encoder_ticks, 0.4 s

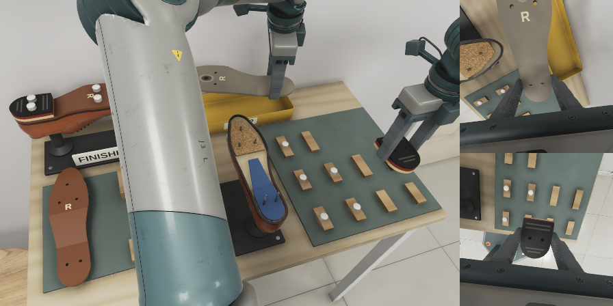R joints 117 42 -97 124 -68 88 -110, 468 -178 211, 0 0 -100, 18 -98 0, 63. L joints 125 12 -126 80 -52 66 -46, 687 40 215, 11 -8 -99, 98 -14 12, 63. Torso joints 603. Base. Camera 77 268 736, 61 -14 -78, -14 -99 7
3382,2530,939,3458,1279,3050,793,63,3475,2183,613,2962,1460,2796,1521,63,603,0,0,2048

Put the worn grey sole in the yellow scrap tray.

3381,2531,938,3458,1278,3049,793,52,3403,2124,615,2803,1439,2813,1644,53,604,0,0,2048
